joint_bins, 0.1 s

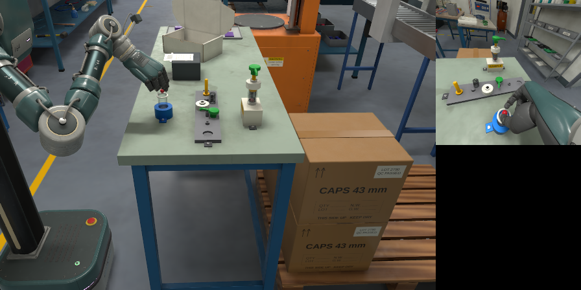R joints 49 28 -56 126 19 -109 107, 503 -15 104, 24 35 -90, 80 -60 -1, 5, tips 15 31 124, 16 59 126, 7 44 67, -10 41 60, -21 40 54. Torso joints 675. Base. Camera 619 -1002 554, 5 83 -56, 100 -5 2

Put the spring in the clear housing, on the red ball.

128 128 128 128 128 128 128 40 128 124 128 128 132 128 128 128 129 128 128 129 128 128 129 128 128 128 128
